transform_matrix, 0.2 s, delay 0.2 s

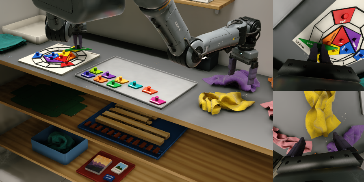R 607 -236 124, 0 0 -100, 15 99 0, 94. L 364 582 74, 1 0 -100, -85 53 -1, 13. Base. Camera -629 -980 768, 59 66 -46, 75 -66 2
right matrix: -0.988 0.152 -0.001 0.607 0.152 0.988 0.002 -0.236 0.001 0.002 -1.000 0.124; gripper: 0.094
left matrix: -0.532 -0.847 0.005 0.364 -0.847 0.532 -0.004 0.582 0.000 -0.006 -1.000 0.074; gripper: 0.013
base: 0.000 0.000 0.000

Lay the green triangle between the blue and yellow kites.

left matrix: -0.295 -0.955 0.000 0.317 -0.955 0.295 0.000 0.663 0.000 0.000 -1.000 0.074; gripper: 0.001
